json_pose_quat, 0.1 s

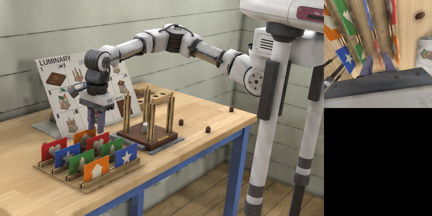R 562 439 946, 0 0 -100, 99 12 0, 30. Base. Camera -516 1288 1509, 64 -69 -33, -71 -70 7
{"arm": {"position": [0.562, 0.439, 0.946], "rotation": [0.001, -0.662, -0.750, -0.001], "gripper": 0.030}, "base": [0.000, 0.000, 0.000]}

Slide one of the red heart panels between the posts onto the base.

{"arm": {"position": [0.562, 0.439, 0.940]}}
